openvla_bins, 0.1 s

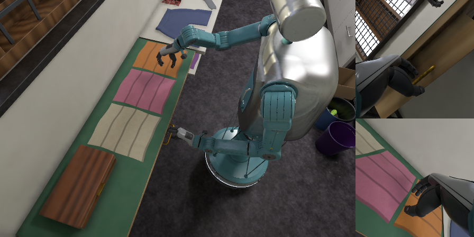R -58 -288 1126, -4 53 85, -96 -26 12, 43, tips 15 18 124, 21 76 125, 4 76 125. L -41 87 1137, -78 12 61, 55 58 60, 36, tips 15 -21 125, 21 -72 126, 4 -72 126. Base. Camera 1696, 4 -53 -85

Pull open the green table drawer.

128 128 128 128 128 128 115 128 128 128 128 128 128 128 128 128 128 128 128 128 128 128 59 128 128 128 128 129 128 128 128 128 128 128 128
